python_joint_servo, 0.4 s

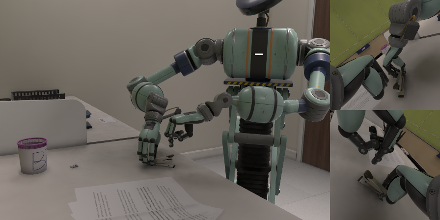R joints 23 60 -37 113 34 -60 44, 528 -328 16, 5 0 -100, 100 2 5, 14, tips 15 30 124, 21 59 126, 4 59 126, -12 53 122. L joints 60 -1 -76 78 47 -40 12, 533 -252 83, 15 -31 -94, -40 85 -34, 0, tips 21 -44 80, 17 -48 124, 6 -44 74, -10 -40 66. Torso joints 343. Camera 1585 36 403, -94 -28 -18, -29 96 1
right.servo_j([0.397, 1.046, -0.643, 1.971, 0.588, -1.043, 0.767])
right.gripper.move(0.014)
right.move_thumb(0.015, 0.030, 0.124)
right.move_index(0.021, 0.059, 0.126)
right.move_middle(0.004, 0.059, 0.126)
right.move_ring(-0.012, 0.053, 0.122)
left.servo_j([1.055, -0.010, -1.321, 1.353, 0.815, -0.696, 0.214])
left.gripper.move(0.000)
left.move_thumb(0.021, -0.044, 0.080)
left.move_index(0.017, -0.048, 0.124)
left.move_middle(0.006, -0.044, 0.074)
left.move_ring(-0.010, -0.040, 0.066)
torso.move(0.343)

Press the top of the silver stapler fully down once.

right.servo_j([0.395, 1.046, -0.643, 1.970, 0.586, -1.040, 0.768])
right.gripper.move(0.001)
right.move_thumb(0.016, 0.042, 0.121)
right.move_index(0.021, 0.051, 0.123)
right.move_middle(0.004, 0.055, 0.124)
left.servo_j([1.053, -0.006, -1.320, 1.364, 0.807, -0.702, 0.224])
left.move_index(0.017, -0.049, 0.125)
left.move_ring(-0.010, -0.040, 0.067)
